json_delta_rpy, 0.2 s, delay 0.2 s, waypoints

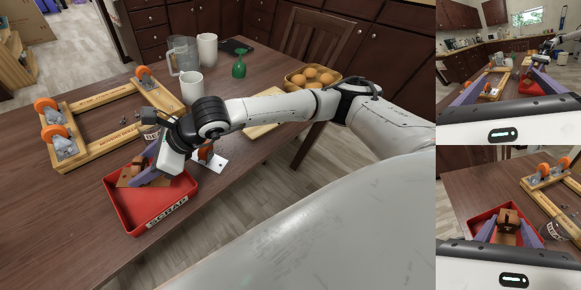R 448 23 104, 35 64 -69, 88 -47 0, 62. L 435 345 308, 48 -86 -17, -87 -48 -1, 128. Base. Head -29 50. Camera 137 -37 501, 56 -30 -77, -48 -88 0

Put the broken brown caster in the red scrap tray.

{"right": {"position": {"x": -2.0, "y": -0.8, "z": -51.1}, "grip": 0.41}, "left": {"position": {"x": 0.5, "y": -1.0, "z": -0.1}}, "base": {"forward": 0.6, "left": 0.2, "turn_left": 0.0}}
